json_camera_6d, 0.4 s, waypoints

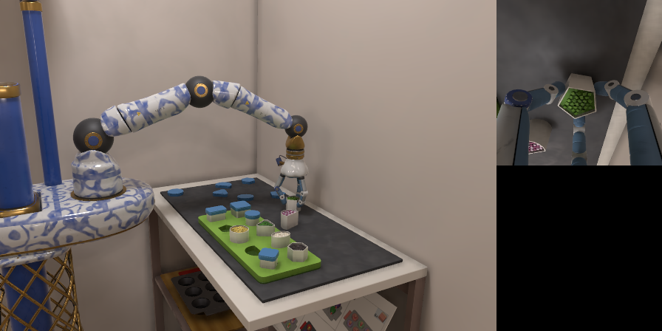R 153 118 1439, 0 96 27, 100 0 2, 45, tips 0 -30 147, 26 15 147, -26 15 147. Base. Camera 542, 0 -96 -27
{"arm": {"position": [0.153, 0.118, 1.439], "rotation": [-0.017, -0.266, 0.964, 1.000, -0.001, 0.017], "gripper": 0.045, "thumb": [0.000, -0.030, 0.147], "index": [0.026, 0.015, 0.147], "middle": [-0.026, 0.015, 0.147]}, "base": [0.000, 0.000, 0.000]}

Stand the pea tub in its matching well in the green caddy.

{"arm": {"position": [0.137, 0.093, 1.417], "rotation": [-0.007, -0.270, 0.963, 1.000, 0.004, 0.009], "gripper": 0.026, "thumb": [0.000, -0.015, 0.142], "index": [0.010, 0.006, 0.140], "middle": [-0.011, 0.006, 0.140]}, "base": [0.000, 0.000, 0.000]}
